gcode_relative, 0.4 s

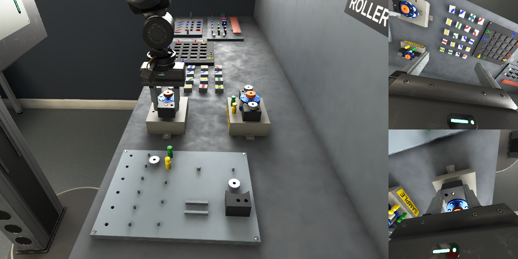R 510 -51 71, 0 0 -100, -100 9 0, 47. L 590 229 332, 0 0 -100, 0 100 0, 110. Base. Camera 573 -646 449, 2 79 -62, 100 -3 -2

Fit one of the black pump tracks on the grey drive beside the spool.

T1 G91 G1 X0.1 Y-0.2 Z-4.9 A0.0 B0.0 C0.0 S57.4
